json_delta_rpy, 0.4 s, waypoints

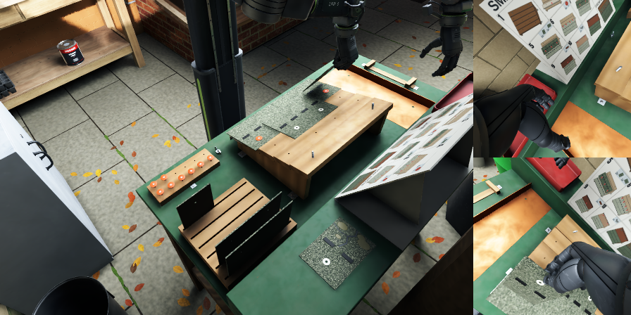R 405 111 1026, -51 0 -86, 86 0 -51, 0, tips 12 33 104, 19 42 105, 6 43 104, -8 35 48, -18 34 43. L 616 281 1036, -34 0 -94, -88 34 32, 60, tips 12 -3 105, 18 -75 105, 3 -76 105, -10 -76 102, -23 -76 91. Base. Camera 892 -677 1625, -53 38 -76, 65 75 -8

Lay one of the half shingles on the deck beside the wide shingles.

{"right": {"position": {"x": 11.7, "y": 0.7, "z": -11.8}, "rotation": {"roll": 0.2, "pitch": -1.1, "yaw": -2.9}, "thumb": {"thumb_x": 5.1, "thumb_y": 32.5, "thumb_z": -18.8}, "index": {"index_x": -5.6, "index_y": -17.7, "index_z": -9.1}, "middle": {"middle_x": -2.0, "middle_y": -14.0, "middle_z": -8.0}, "ring": {"ring_x": -0.1, "ring_y": 0.1, "ring_z": -0.3}, "little": {"little_x": 0.0, "little_y": 1.0, "little_z": 0.0}}, "left": {"rotation": {"roll": 0.1, "pitch": 0.0, "yaw": 0.0}, "grip": 0.74, "thumb": {"thumb_x": 0.2, "thumb_y": -0.7, "thumb_z": -0.1}, "index": {"index_x": 0.0, "index_y": -0.2, "index_z": 0.0}, "middle": {"middle_x": 0.0, "middle_y": -0.2, "middle_z": 0.0}, "ring": {"ring_x": 0.0, "ring_y": 0.2, "ring_z": 0.1}, "little": {"little_x": -0.3, "little_y": -1.4, "little_z": 0.1}}, "base": {"forward": 0.0, "left": -0.1, "turn_left": 0.0}}
